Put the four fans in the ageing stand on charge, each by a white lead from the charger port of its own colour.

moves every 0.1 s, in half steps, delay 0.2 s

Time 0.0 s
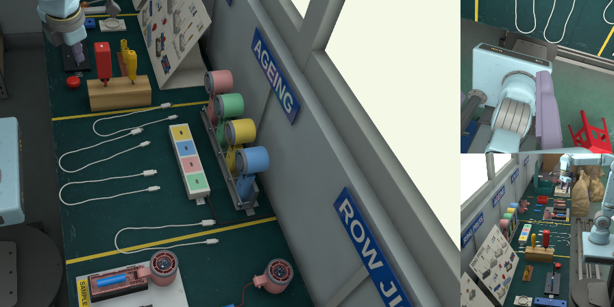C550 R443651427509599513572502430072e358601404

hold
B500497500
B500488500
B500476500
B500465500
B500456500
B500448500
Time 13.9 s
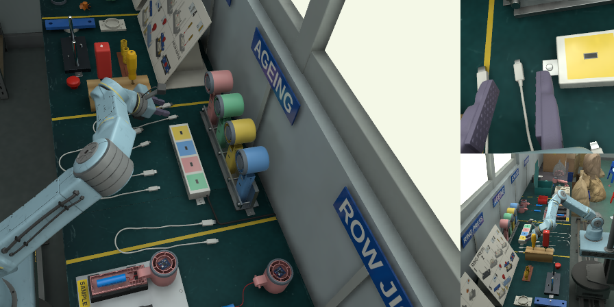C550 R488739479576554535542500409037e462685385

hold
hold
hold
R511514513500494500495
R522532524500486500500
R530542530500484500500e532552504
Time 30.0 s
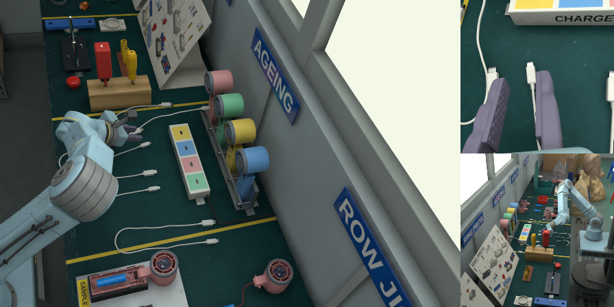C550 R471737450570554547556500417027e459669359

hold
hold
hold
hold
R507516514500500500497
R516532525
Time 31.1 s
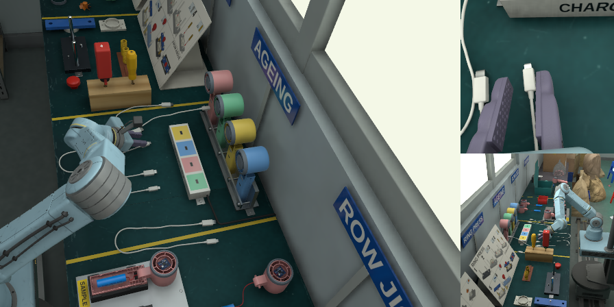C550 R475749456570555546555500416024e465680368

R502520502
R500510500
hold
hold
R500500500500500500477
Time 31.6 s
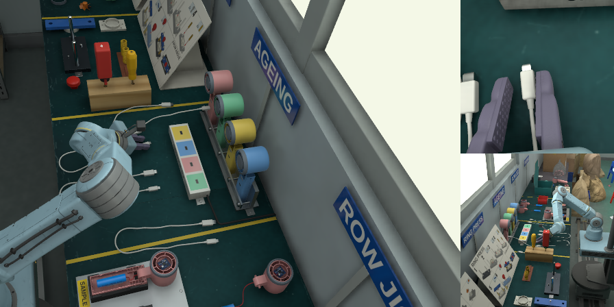C550 R476753457570555546555500416024e467682370

hold
hold
hold
hold
hold
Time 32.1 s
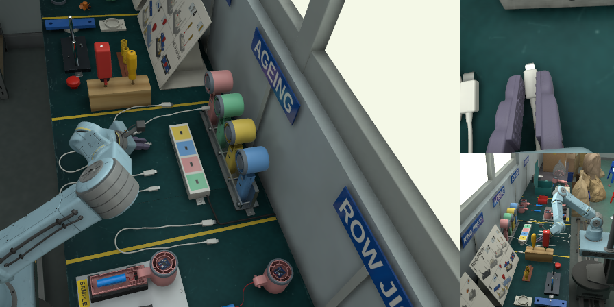C550 R476753457570555546555500416012e467682370

hold
hold
R502476500
R508452501e488474479
R520436503500502500500e486470475
R538436503500508500500e484472477
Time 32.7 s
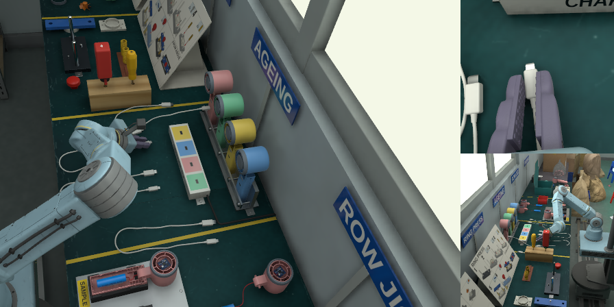C550 R477748457570554546555500416011e465679368

R566448503500516500500e495488484
R590474503500520500500e508510497
R604488502500522500500e517522507
R600490503500522500500e519526513
R591496507500518500500e519530515
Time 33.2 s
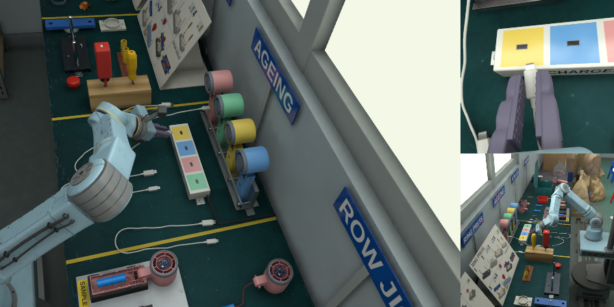C550 R496737458576555535542500409011e465678365

R577498514500510498500e519534515
R567502517500504498500e519536515
R564504519e519536513
R553502518502500500500
R539502513
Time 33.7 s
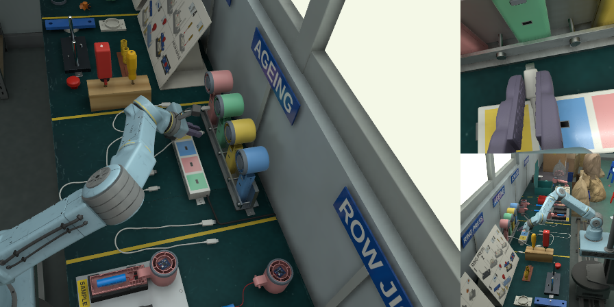C550 R518737462579555527533499406011e471687369

R521502507
hold
hold
hold
hold
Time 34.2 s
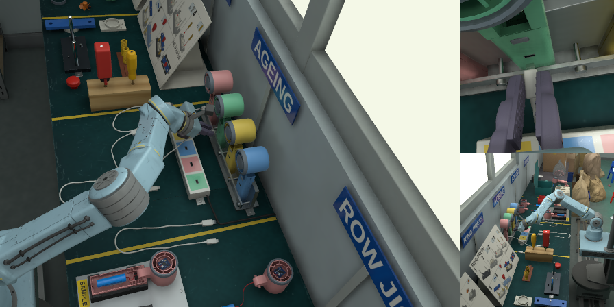C550 R523737464579554528533500406011e472690371

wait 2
R502500502498500502500
R506500504498498504500
R510502503
R516500503
R521500507
R523500508
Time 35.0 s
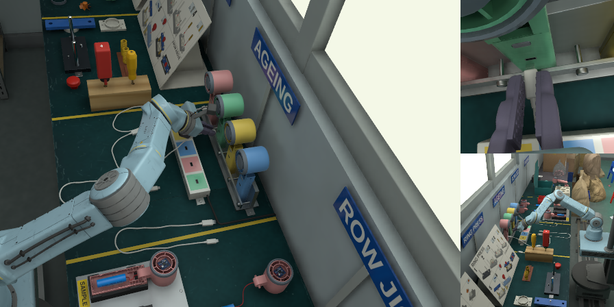C550 R525737464578556528534500406011e473692371

R523500508
hold
hold
hold
hold
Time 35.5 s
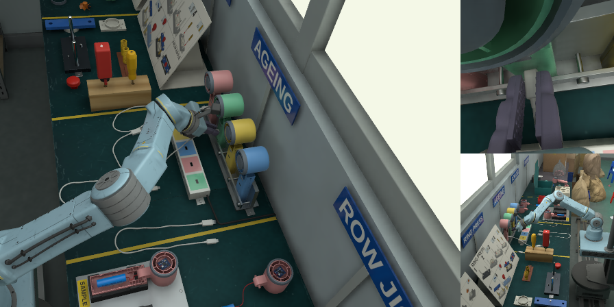C550 R527737465578556528533500406011e473692372

R506500502
R500500500
R498500500
hold
hold
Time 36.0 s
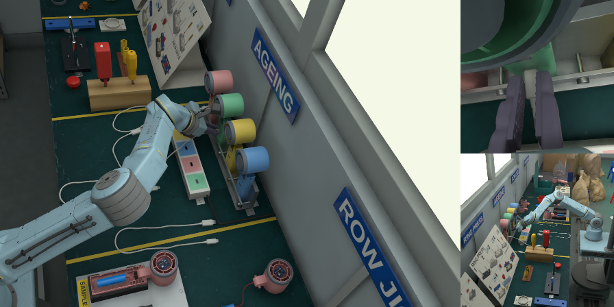C550 R527737465578556528534500406011e473692372

R500500500500500500510
R500500500500500500515e506506498
hold
hold
hold
R498498500
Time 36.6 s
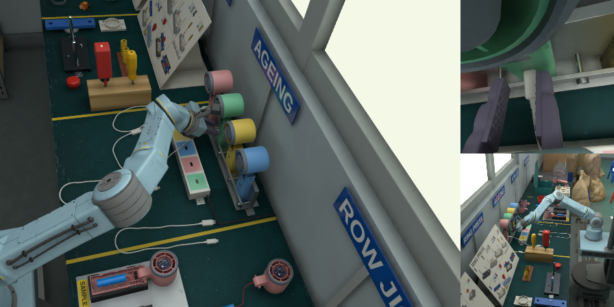C550 R527737465578556528534500406027e473693372

R487488493
R471474486
R452460473
R439460462e473442462
R434474441e472440448
R434496425500502500500e471442438
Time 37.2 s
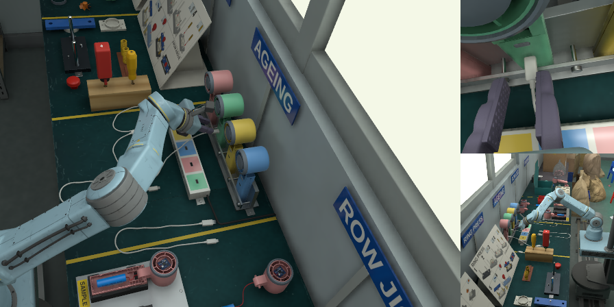C550 R519731461578556528534500406027e469683366

R434508415e469444436
R435514410e465446436
R435514408500502500500e459448439
R435514410e456452445
R435514410500502498500e452454447
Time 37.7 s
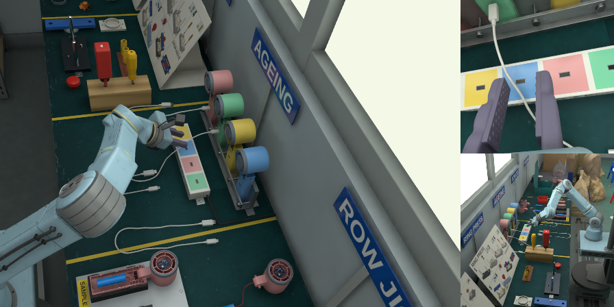C550 R501730439578555528533500406027e460668349

R437516410e448458450
R440516416e451462455
R444518426e457470465
R465526454e483488487
R483530481e506506506
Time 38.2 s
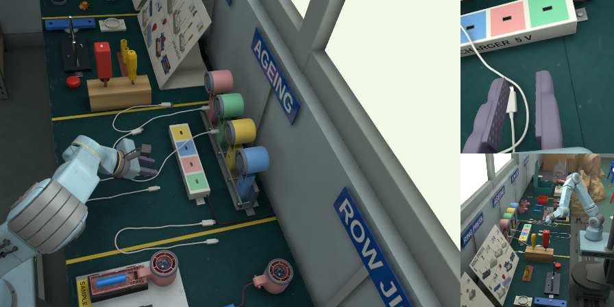C550 R483734415579554527532500405027e447657336

R496522496
hold
hold
hold
hold
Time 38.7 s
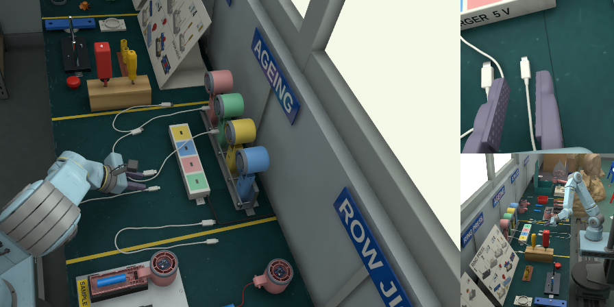C550 R480739411579555527532500405027e448658337

R511516509500502500497
R522532520
R528542528e555544534
R526544526e554548532
R519538519e540538525
R509526509e523526516
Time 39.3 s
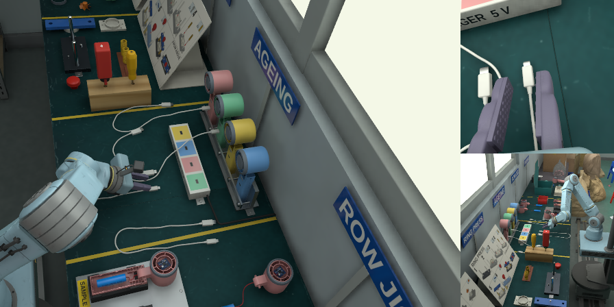C550 R484746416579555526531500405024e458666343

R504520502e515518511
R502518500e513516507
R502510500e506508506
Re500502502
hold
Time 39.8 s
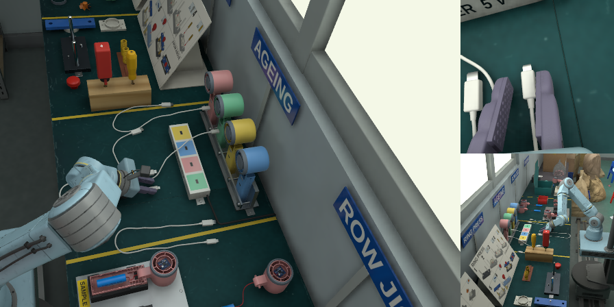C550 R486753417580555526531500405024e463670346

R500500500498500500477
hold
hold
hold
hold
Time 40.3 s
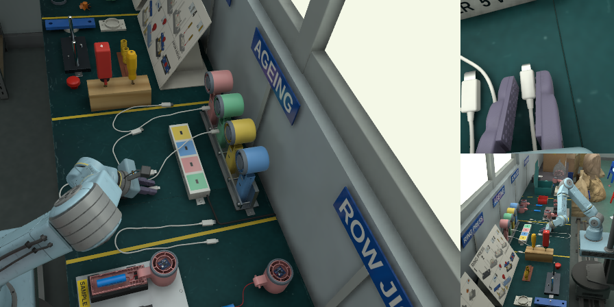C550 R487753418580555526531499405012e462670346

hold
hold
hold
R502474502e487486489
R506450504e472470478
R519434509e468468472
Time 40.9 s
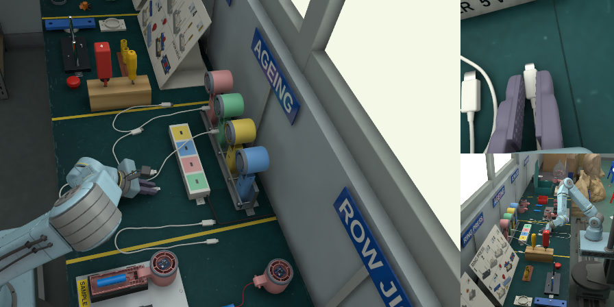C550 R487751418580555526531499405012e461669345

R538436521e476480478
R561454536e506506494
R582474550e533530510
R592488555e546544521
R590490556e546548525
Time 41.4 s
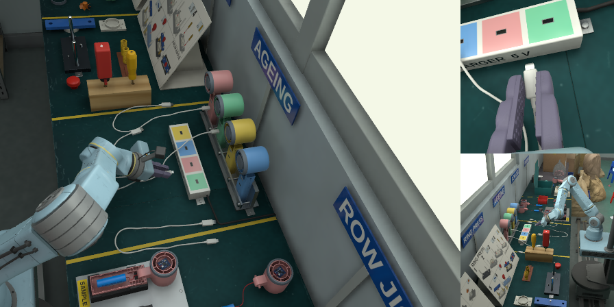C550 R500738425579555525531499405012e460667342

R583496544e540546521
R575500537e534542520
R568502529e529540518
R566504525e527538516
R553504518e521532513
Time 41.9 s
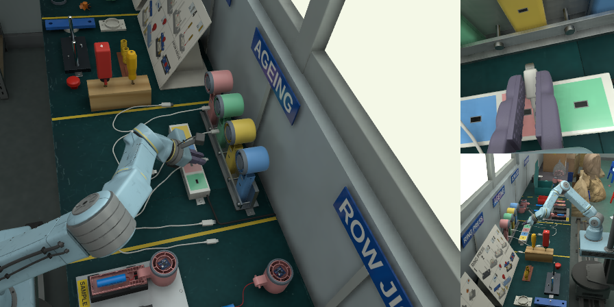C550 R522736437580555525531499405011e470679348

R539502513e515524511
R523500506
hold
hold
hold
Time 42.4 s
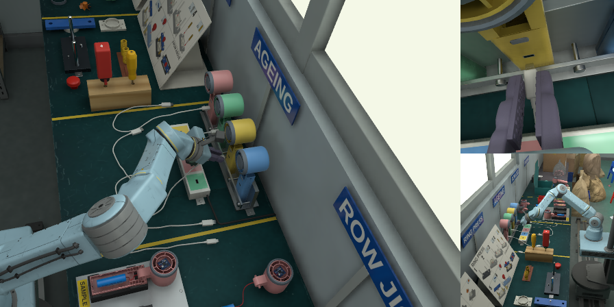C550 R531737440580555526531499405011e474685351

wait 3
R504502502500500502500
R508502503500498504500
R510502503
R512500503
R519502507
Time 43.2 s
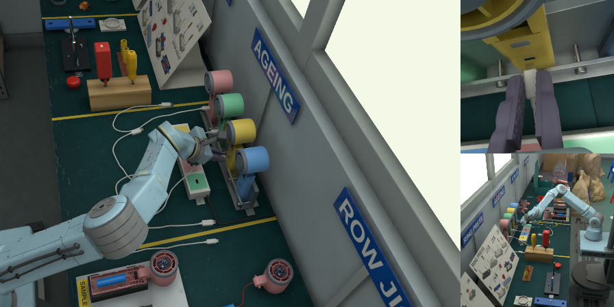C550 R532737440578556526532500405011e474686351

R525500508
R521500507
R514500505
R514500505500500500500
hold
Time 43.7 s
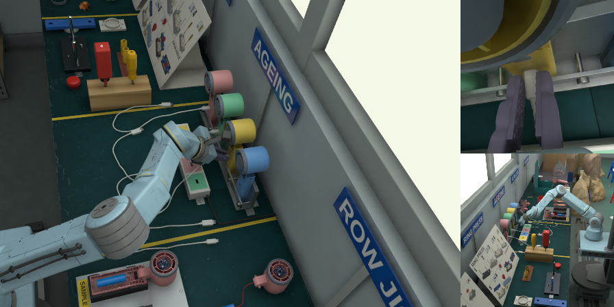C550 R535737441578556527532500405011e475687352

hold
R506500502
R500500500
R498500500
hold
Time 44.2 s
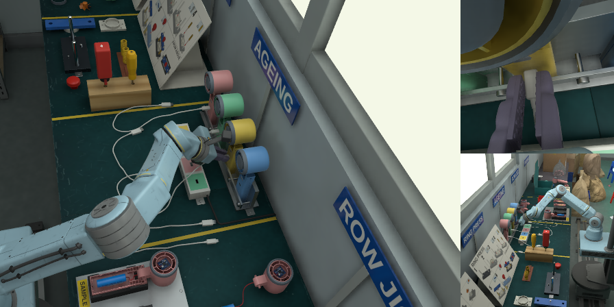C550 R535737441578556527532500405011e475687351

hold
hold
R500500500500500500510
R500500500500500500515
hold
hold
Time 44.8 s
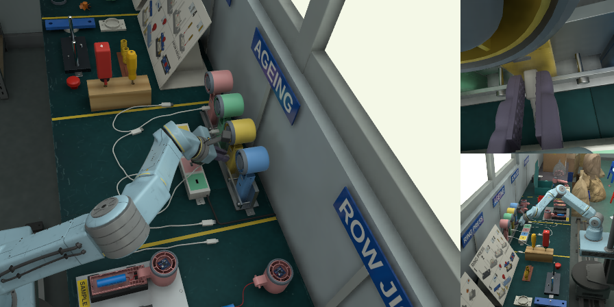C550 R535737441578556527532500405020e475686351

hold
R498498500
R488488495e497494490
R473476486
R458462473500502500500
R453458459500504500500
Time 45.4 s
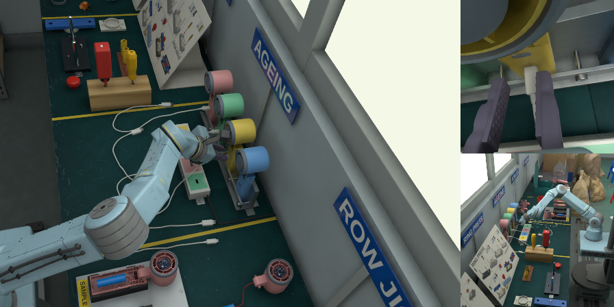C550 R532735440578556527532500405027e473684349

R463474433500510500500e464450452
R481496407500516500505e470460444
R492510394500518500500e470466440
R494512390500520500500e468470442
R496514390500520500500e468472444
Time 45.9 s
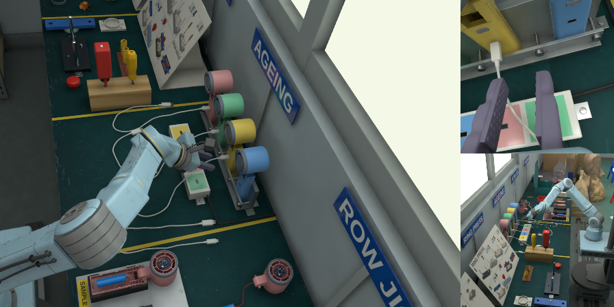C550 R523730420581555519522500403032e464671336

R496514390500520498500e466474448
R496514390498520498500e464476450
R496514390498520500500e466480450
R497514398500518500500e469484454
R496518412500516500500e475490464
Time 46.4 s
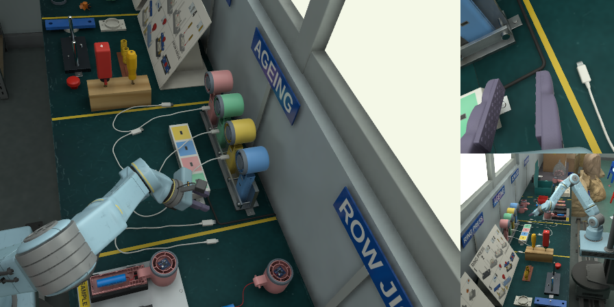C550 R522733389584555503504500400032e455665321

R494526446500510500500e494500478
R494530478e510510493
R496520496500502500500e510510501
R498506500
hold
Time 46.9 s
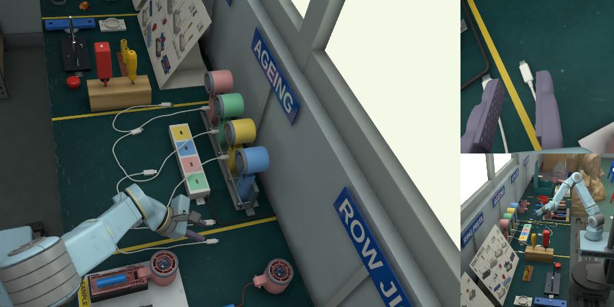C550 R521739376584554497496500400032e453665316

R500500500
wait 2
R512516505500500500497
R527532508500502500500
R537544511
R535542511e547544509
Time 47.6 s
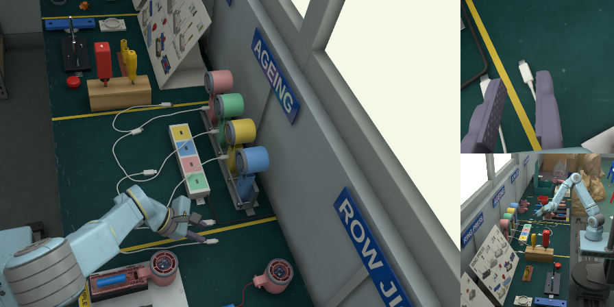C550 R523743377584555496495500400029e457668317

R525536508e536538505
R512526503e522524502
R504520502500502500500e516516503
R502518500
R500510500
